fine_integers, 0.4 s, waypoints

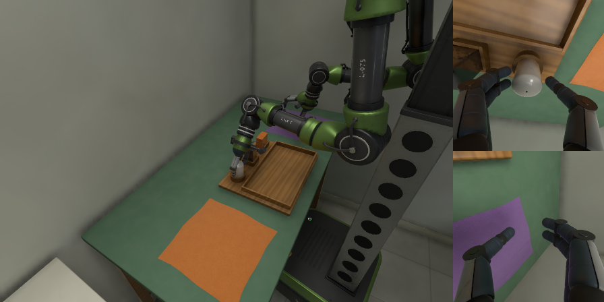R 369 -132 903, 72 0 -70, 70 0 72, 44, tips 0 -31 145, 12 30 147, -12 30 147. L 349 277 860, 17 4 -98, -26 97 -1, 56, tips 0 37 145, 12 -36 147, -12 -36 147. Base. Camera -86 803 1467, 54 -58 -61, -76 -65 -5
36886,-13191,90329,17538,17486,7446,4409,0,-3107,14503,1152,3014,14656,-1151,3011,14659,34875,27670,85962,-3858,29378,221,5554,0,3658,14519,1152,-3573,14685,-1152,-3639,14676,0,0,0

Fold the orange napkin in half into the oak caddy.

36851,-13234,94450,17545,17489,7447,4430,0,-3047,14496,1151,3023,14650,-1151,3021,14652,34904,27646,90082,-3858,29377,219,5637,0,3672,14522,1152,-3525,14689,-1151,-3627,14679,0,0,0
